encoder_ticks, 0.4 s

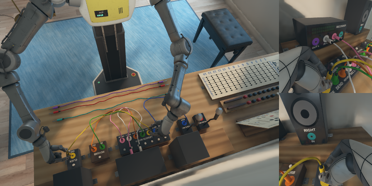R joints 45 59 -85 60 7 17 129, 723 -393 104, 9 65 -76, 98 -20 -6, 1, tips 16 38 135, 17 63 136, 7 48 68, -11 47 60. L joints 41 27 -40 69 79 -46 9, 717 74 103, -26 -56 -78, -92 40 2, 2, tips 16 -38 134, 17 -63 135, 7 -48 68, -11 -47 60. Torso joints 854. Base. Camera 947 -97 1074, -44 16 -88, 28 96 4
2556,2718,1082,2729,2130,2239,3513,1,16,38,135,17,63,136,7,48,68,-11,47,60,2516,2353,1591,2832,2944,1524,2152,2,16,-38,134,17,-63,135,7,-48,68,-11,-47,60,854,0,0,2048

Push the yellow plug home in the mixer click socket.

2544,2691,1088,2694,2139,2248,3495,0,19,49,131,19,51,132,7,48,68,-11,47,60,2517,2336,1595,2789,2964,1529,2109,0,18,-48,131,18,-55,133,7,-49,68,-11,-47,60,854,0,0,2048
